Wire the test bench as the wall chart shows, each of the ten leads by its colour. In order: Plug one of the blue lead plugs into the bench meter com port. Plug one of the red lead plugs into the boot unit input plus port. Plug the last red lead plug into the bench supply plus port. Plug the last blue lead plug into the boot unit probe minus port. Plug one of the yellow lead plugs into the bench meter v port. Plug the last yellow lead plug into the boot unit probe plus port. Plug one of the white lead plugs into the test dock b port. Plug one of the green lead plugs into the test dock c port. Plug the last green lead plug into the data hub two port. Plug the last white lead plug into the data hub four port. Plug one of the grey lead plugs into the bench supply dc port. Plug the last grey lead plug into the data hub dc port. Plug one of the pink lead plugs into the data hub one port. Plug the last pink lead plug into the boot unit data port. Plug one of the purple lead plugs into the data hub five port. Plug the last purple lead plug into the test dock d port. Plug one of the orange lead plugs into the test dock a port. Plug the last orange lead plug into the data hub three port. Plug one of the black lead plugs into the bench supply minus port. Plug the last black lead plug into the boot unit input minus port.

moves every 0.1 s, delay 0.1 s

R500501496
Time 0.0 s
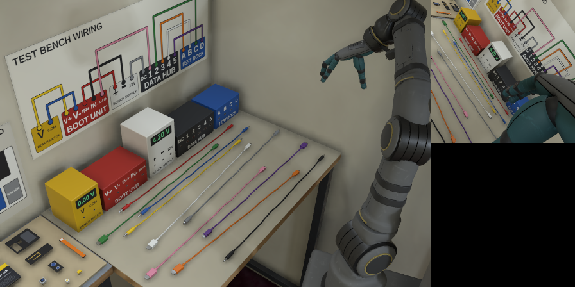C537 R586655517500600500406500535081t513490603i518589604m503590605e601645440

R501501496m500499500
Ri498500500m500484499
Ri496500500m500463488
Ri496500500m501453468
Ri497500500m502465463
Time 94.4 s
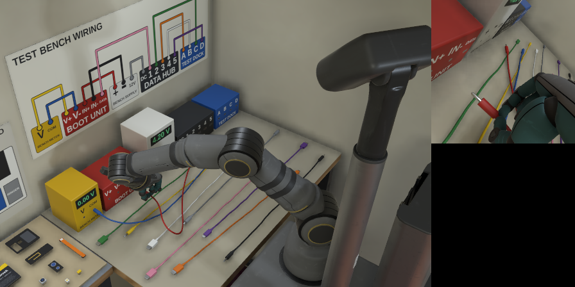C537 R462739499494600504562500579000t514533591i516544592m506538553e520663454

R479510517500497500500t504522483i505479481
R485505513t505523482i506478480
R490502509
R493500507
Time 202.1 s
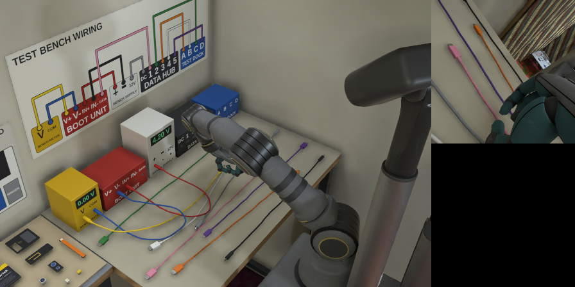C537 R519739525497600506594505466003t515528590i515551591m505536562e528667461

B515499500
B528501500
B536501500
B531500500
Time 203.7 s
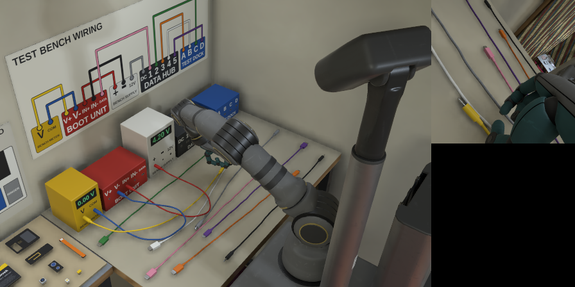C537 R510743537497600506595505471003t515528590i515551591m505536562e518669472

R504523509
R502516504
R500510502
R493504503
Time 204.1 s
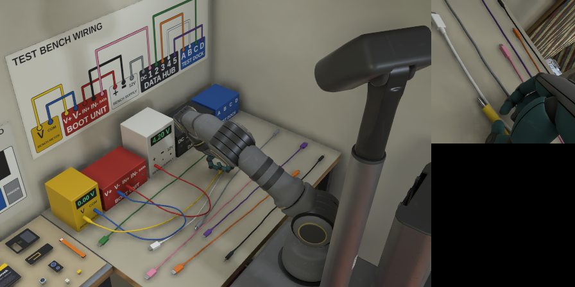C537 R511750540497600506596505474003t515528590i515551591m505536562e516673475

R487502505
R486501501
R490502497
R496503495
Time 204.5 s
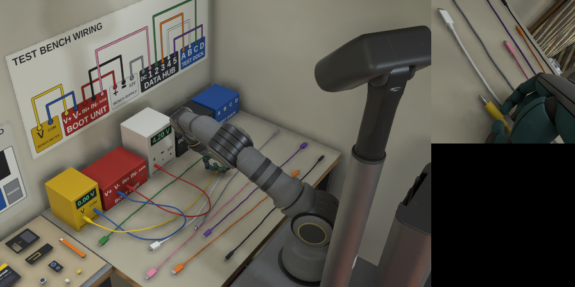C537 R508751541497600506597505474003t515528590i515551591m505536562e515675476

R499504496
R501504498
hold
hold
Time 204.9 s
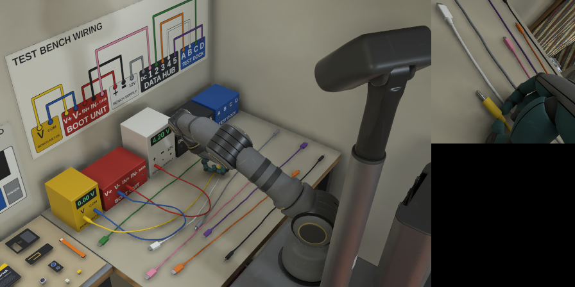C537 R507752540497600507597505474003t515528590i515550591m505536562e515675476

hold
Rt500502500i500498501
Rt500504500i500496501
Rt500504500
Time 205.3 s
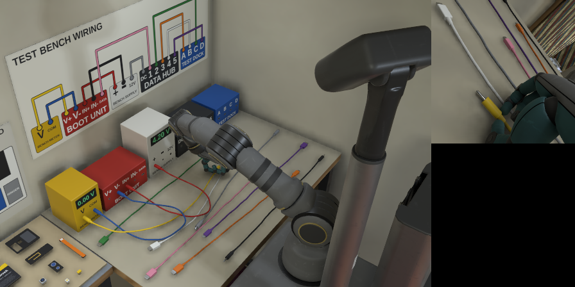C537 R508752540497600507597505474002t515528590i515549591m505536562e515675476

Rt500504500i500495500
Rt500503500i501495500
Rt501503498i501495498
Rt502513492i503487491m500500498
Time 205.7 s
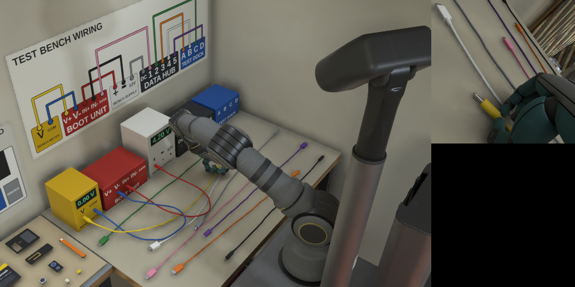C537 R508752539497600507596505474000t515532591i516546592m505536562e515675475

Rt504521485i505480484m500500497
Rt504522484i505480483
Rm500500497
R499502500
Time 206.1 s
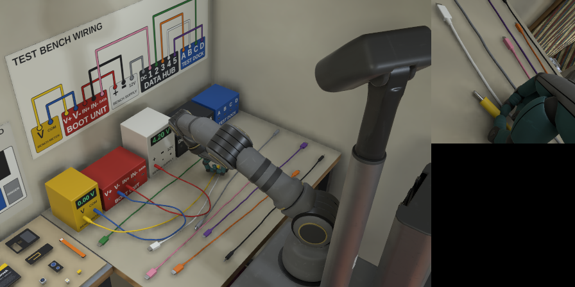C537 R508752540497600507596505474000t515534589i516545591m505536559e515675475

Ri505480483m500500497
R500501500
R500496500
R500489499i505479483m500500497
R504481490500499501500
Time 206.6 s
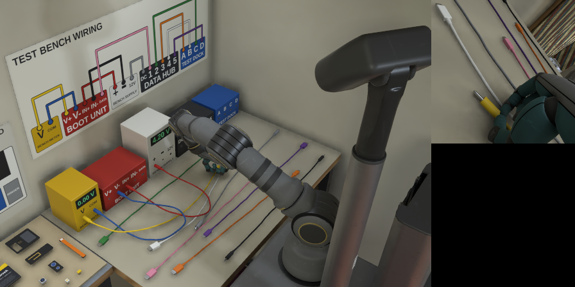C537 R508752539497600507597505474000t515534590i516545591m505536556e515675475

R509475478500498501500
R516474457500496501500
R520476437500493501500t503522483i505479482m500501499
R521478423500490501500
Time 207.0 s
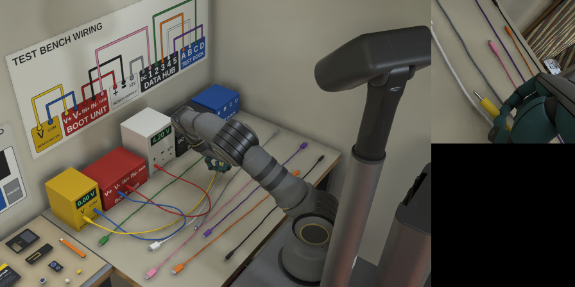C537 R510745532495600507597506477000t515534590i516545591m506536554e518668470

R518480415500487501500
R509483412500483501500t503519487i504481486m500501500
R496485414499478502500t503517489i504484488
R475485427499474502500t502514491i503486490m500500501
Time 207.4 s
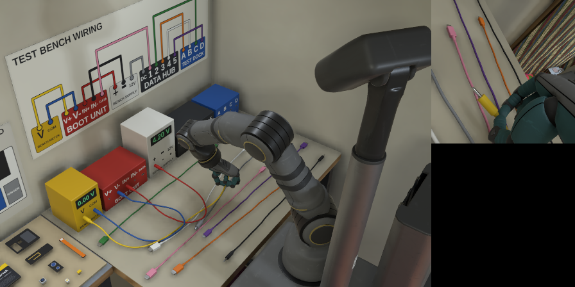C537 R515738504492599507599509493000t515534590i516544592m506538553e539649451

R455484444499470503500t501512493i502488492m500499502
R435484464499467504500t501509495i502491495m500499503
R422486478499465504500t500506497i501493497
R414491487498464505500t500504498i500496498m500500503
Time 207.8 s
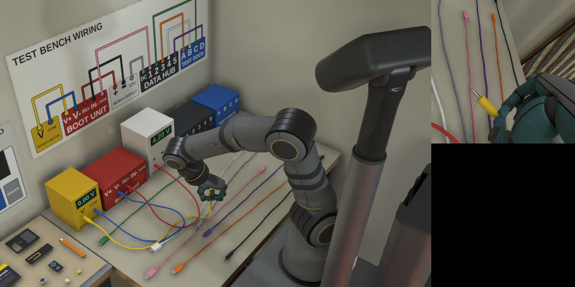C537 R498733489487599503596512526000t515533591i516544592m506537556e542647447

R410497491498464505500i501495497m500500503
R409504493497464505500t500506497
R411511494497464505500i501494496
R420515495497468505500t500507496i501493496
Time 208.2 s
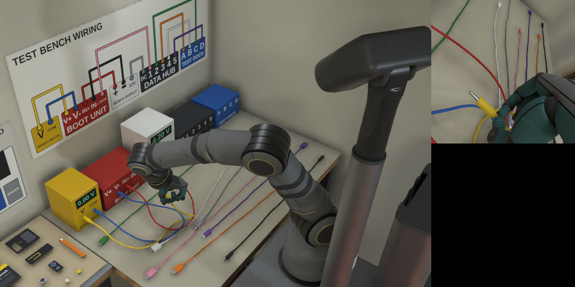C537 R475733486483599496582516555000t515532591i516544592m506537558e532653444

R434516496498473504500
R456512498499482503500t501508495i502492495
R476507500499490502500
Rt500510494i502491494
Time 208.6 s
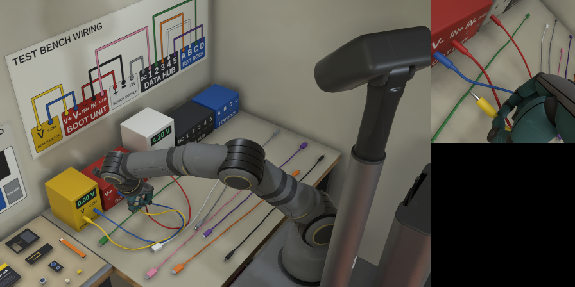C537 R455737484483598489563520575000t516532591i516544592m506537558e519663444

hold
hold
R500500501500500501500t500511493i502489493m500500499
hold
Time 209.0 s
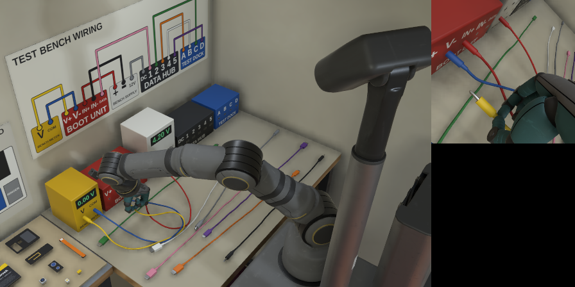C537 R454737484482598488562521576000t516533591i516544592m506537558e519663444

Rt501513492
Ri502488492m500500499
R498502503500499500500
R493505508500497500500t501514491i503487491
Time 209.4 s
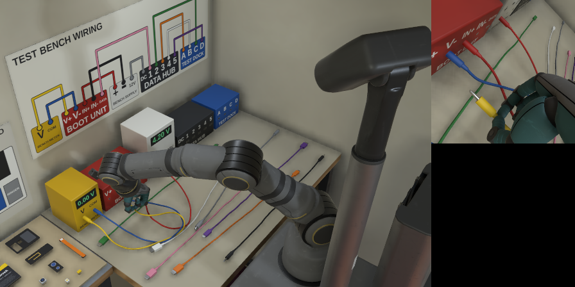C537 R453738484481598488562521576000t516533591i516544592m506537557e519663444

R485510513499495499500
R478513519499494499500t501515490i503486490m500500499
R477513519499495499500
R480510517t502516489i504485489
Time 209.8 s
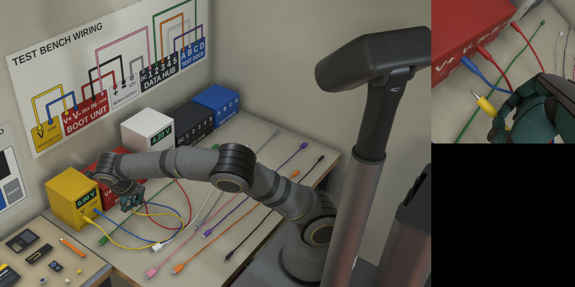C537 R449740488483598487558521579000t516533591i516544592m506537556e516666446

R486505513500498500500
R490502509t502517488i504484488
R493500506
R494500505t502518487i504483487m500501499
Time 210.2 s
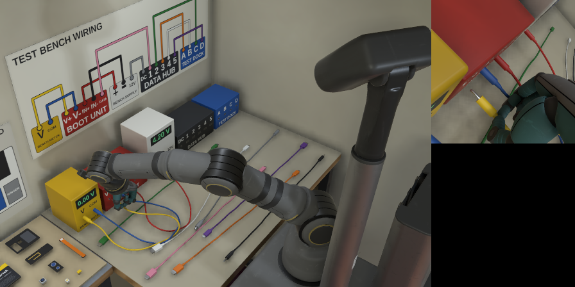C537 R444742491484598486556520580000t516533591i516544592m506537556e511672449

R495500505
R495500504t502519486i504482486
R496499504
R496499505t502520485i504481485m500500499
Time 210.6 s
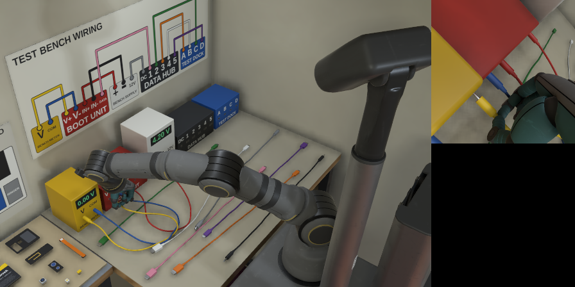C537 R442743492484598486556521580000t516533591i516544592m506538555e510675451

R497499505
Rt503521484i505481483
hold
Rt503523483i505480482m500500499
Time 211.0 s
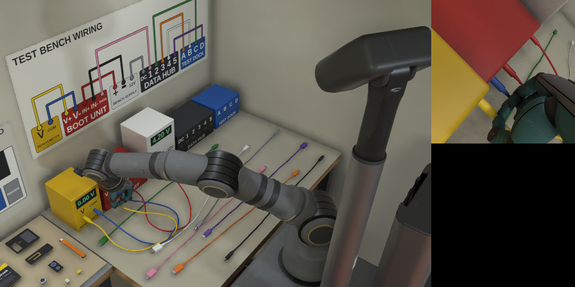C537 R442742493484598486556521580000t515533591i516544592m506538554e509675452

hold
Rt504523482i506479481
Rt504524481
R498499501500502500500
R496499501500506500500
R494500502500508500500i506478480m500500499
R494500504
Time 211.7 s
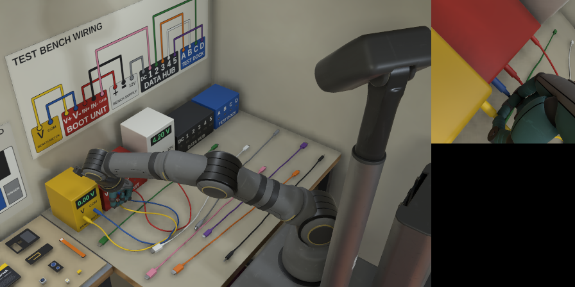C537 R441742493484598486557521579000t515533591i516544592m506538553e509676452

R493500506
R492500507
R491500507
R491500508500500501500
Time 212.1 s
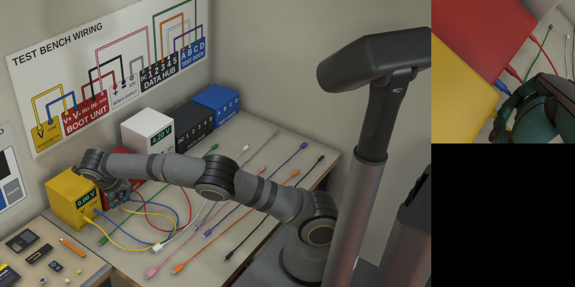C537 R440742493483598487562520576000t513533591i516545593m506538553e507680454

R491500508
hold
R494500505500499501500
R498500503500497500500
